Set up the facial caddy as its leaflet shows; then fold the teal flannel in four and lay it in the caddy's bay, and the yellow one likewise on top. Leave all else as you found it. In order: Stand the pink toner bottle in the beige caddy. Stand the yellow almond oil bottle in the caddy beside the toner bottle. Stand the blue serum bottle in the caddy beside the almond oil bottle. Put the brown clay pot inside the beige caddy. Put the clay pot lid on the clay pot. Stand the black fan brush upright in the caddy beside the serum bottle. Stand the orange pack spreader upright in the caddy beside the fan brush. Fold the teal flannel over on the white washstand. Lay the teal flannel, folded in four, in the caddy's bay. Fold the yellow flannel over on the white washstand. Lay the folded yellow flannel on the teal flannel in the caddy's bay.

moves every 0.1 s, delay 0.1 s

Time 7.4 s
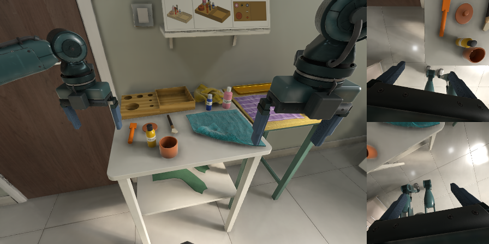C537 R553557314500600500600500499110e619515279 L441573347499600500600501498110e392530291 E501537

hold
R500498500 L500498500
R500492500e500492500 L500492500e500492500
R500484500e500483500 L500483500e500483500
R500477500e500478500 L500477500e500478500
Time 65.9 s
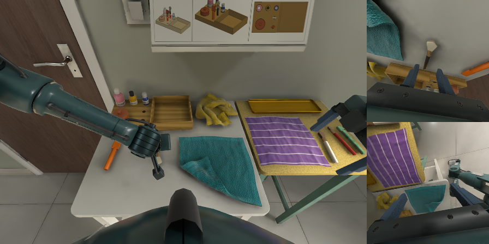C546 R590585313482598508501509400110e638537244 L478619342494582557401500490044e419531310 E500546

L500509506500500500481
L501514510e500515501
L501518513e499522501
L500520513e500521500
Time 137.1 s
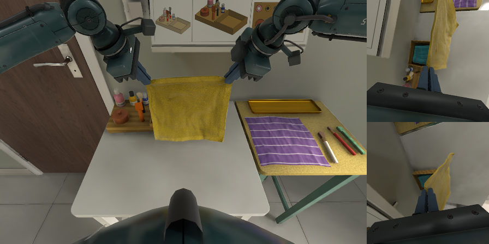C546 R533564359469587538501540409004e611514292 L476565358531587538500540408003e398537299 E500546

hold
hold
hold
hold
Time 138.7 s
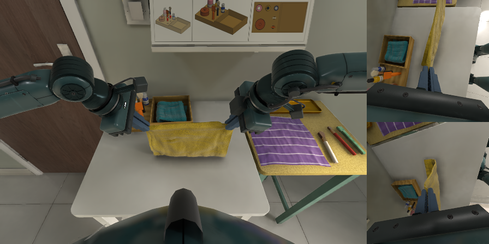C546 R534588331474592529501531405004e616519288 L476588330540587528501530405003e387547287 E500546

R500535459494501497500e499512505 L500535459494501496500
R500532458495500497500e497512506 L500532458494501496500
R500527461496500498500e499512505 L500527461496501497500
R500522467497500499500e499512504 L500521467498501498500
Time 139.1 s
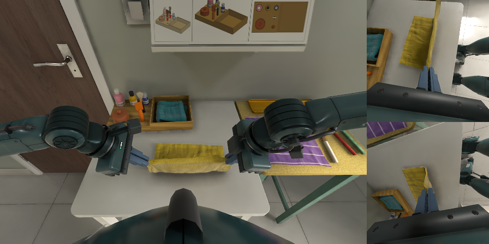C546 R534603312478595522501523403004e616524290 L476603312546587520501522402003e381553277 E500546

R500515477 L500514477
R500508486 L500508486
R500503493 L500503494
L500501498
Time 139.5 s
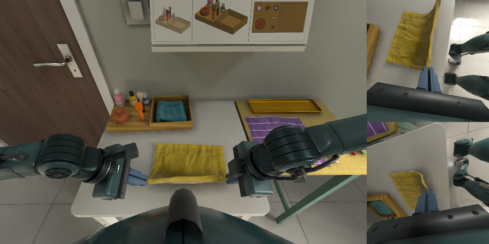C546 R534608303479596520501521402004e616528292 L477608303547586519501521402003e379556272 E500546

hold
L500500500499500500500
hold
hold
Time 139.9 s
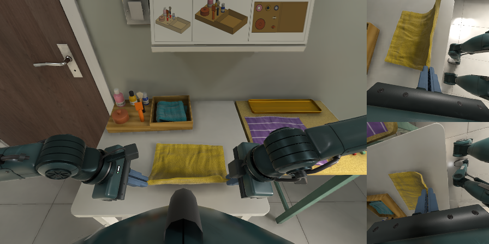C546 R534608303479596520501521402004e616528292 L477608303547586519501521402003e379556272 E500546

hold
R500499505499500500500 L500500505499500501500
R501499511498500500500 L500499512498500501500
R502499520496500501500 L501498522497501501500
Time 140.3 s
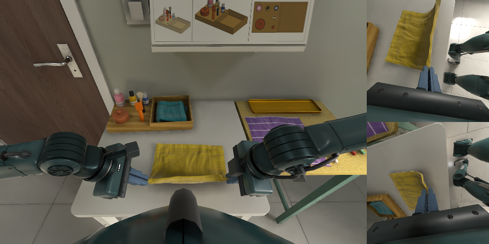C546 R534608305479596520501520402004e616528292 L477608304547587517501519402003e379556273 E500546

R503498528494501502500 L502498531495501502500
R504499535492501502500 L504499537493500503500
R504502538491500502500 L504502540492500504500e522498530
R503506537491500502500 L503506540491501504500e523498529
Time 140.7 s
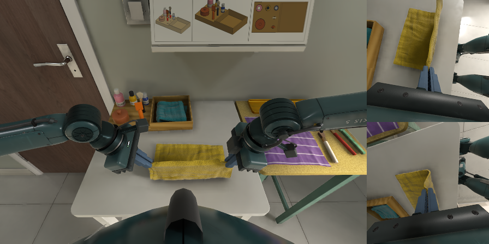C546 R535608318476597510500510401004e616527292 L478608318544589509499511401003e384556281 E500546

R503510534491501502500 L502509538490501504500
R502515530490501502500 L501514534490501504500
R502519527490501502500 L501518530490501504500
R502522523490501502500 L501523525490500504500
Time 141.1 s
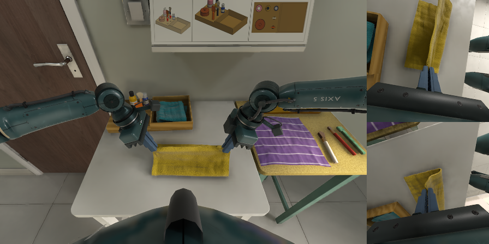C546 R536613333473596496498495400004e611531297 L479613334538592494497495400003e395557293 E500546

R501524520490501503500 L501525521491500504500
R501525515490501502500 L500526517491501505500
R501525511491501502500 L500525513491501504500
R501520507493501501500 L500519507494500503500
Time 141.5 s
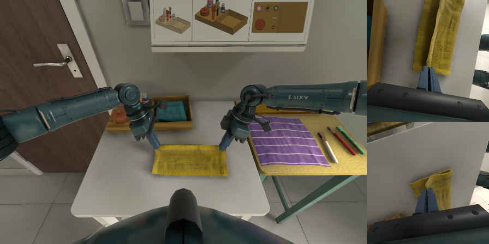C546 R536624341469593481497479402004e603540303 L479624343532592479496479402003e408561301 E500546

R501513503496500501532 L499513503496500502533
R500506501 L499507501
hold
hold
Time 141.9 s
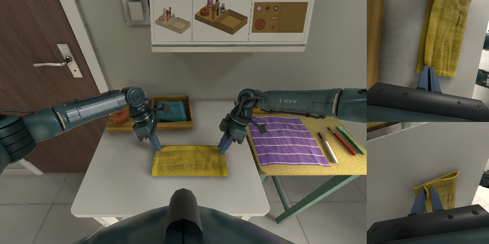C546 R536629342468592476498474403021e599546305 L479629344531592474497474404003e414564303 E500546

hold
hold
hold
hold
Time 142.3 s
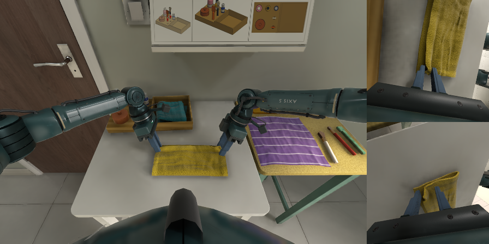C546 R536629342468592476498474403036e599546305 L479629344531592474497474404021e414564303 E500546

hold
hold
R500499500 L500499500
R501494501 L499495501
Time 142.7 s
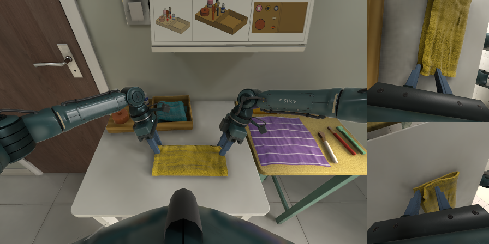C546 R536629342468592477498474403036e599546305 L479629344531592474497474404036e414564303 E500546

R503488502500500500528 L498490502
R503480502500499499500e502485500 L496482503
R503474503501498498500 L492475502501500500500
R500480502505494496500 L483473497504500499500
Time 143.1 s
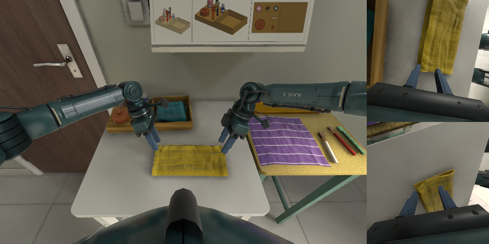C546 R537622343469592477498475403055e600543304 L478623345531592474497474403036e412562303 E500546

R495491499508489495500 L474476492507499498500e463485482
R492498498509486493500 L466480487510499496500e455486473
R492500498510486493500 L462482484511499496500
R492501498510487493500 L461482483511499496500
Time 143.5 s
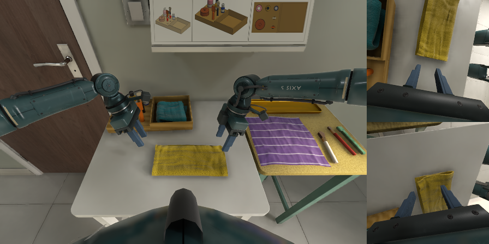C546 R535618343481597484513486402064e599536305 L465612341534593487497487401036e398555296 E500546

R492501498510487493500 L461482483511500495500
R491501498510486493500 L460483483512500495500
R491500498510486493500 L461482483512499496500
R492500498510487492500 L461482484511499496500
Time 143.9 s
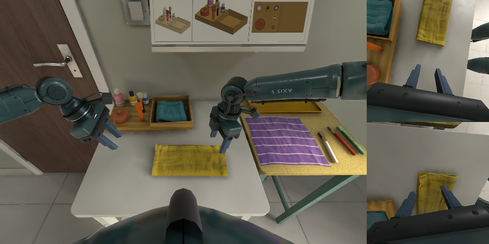C546 R531618342494600497533499406064e594532308 L448604333541591504498506400036e379550275 E500546

R491500499510487493500 L462482484510499496500
R491500498509486493500 L466485486510499496500
R491499498509486493500 L473487489508500497500
R491500499510487493500e483490505 L481491492505500498500
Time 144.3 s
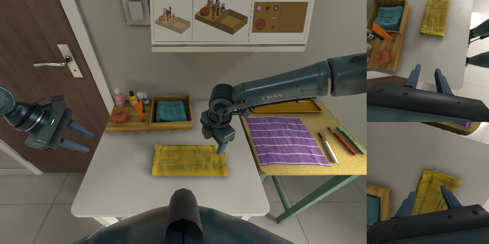C546 R528618341504599512552508415064e588529310 L432597326546587519500522402036e370543253 E500546

R491500499510487493500 L489495495503500499500
R491499499510486493500 L495498498
R490500498510486493500
R490500499510487493500
